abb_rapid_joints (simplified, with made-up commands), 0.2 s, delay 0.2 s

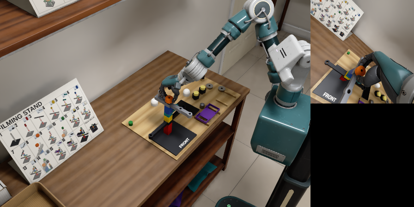R joints 146 10 -138 115 92 -45 100, 504 11 246, 0 0 -100, 100 -9 -1, 28, tips 15 26 124, 24 68 125, 6 69 125, -10 43 56, -22 42 51. Torso joints 660. Base. Camera 53 933 1179, 36 -63 -69, -87 -50 1
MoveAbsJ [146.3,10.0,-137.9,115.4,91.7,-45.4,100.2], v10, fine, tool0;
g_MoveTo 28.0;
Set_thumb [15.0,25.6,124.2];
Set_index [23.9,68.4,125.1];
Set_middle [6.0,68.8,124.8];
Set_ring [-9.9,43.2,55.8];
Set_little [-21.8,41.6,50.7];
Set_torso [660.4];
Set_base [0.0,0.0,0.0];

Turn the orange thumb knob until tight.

MoveAbsJ [130.1,5.9,-121.3,99.5,101.3,-89.0,135.3], v400, fine, tool0;
g_MoveTo 13.0;
Set_thumb [19.1,44.9,119.1];
Set_index [22.3,59.2,123.0];
Set_middle [5.8,59.2,121.8];
Set_ring [-10.0,43.4,55.6];
Set_little [-21.1,40.8,51.4];
Set_base [0.0,0.1,0.0];
